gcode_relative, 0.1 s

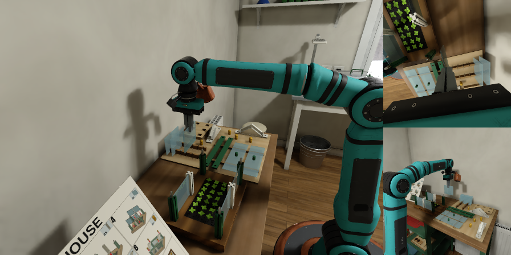R 693 10 223, 0 0 -100, 100 -10 0, 2. Camera 423 697 620, 31 -83 -47, -94 -33 -4

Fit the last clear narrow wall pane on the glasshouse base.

G91 G1 X-10.2 Y16.6 Z10.9 A0.1 B-0.1 C0.0 S0.0
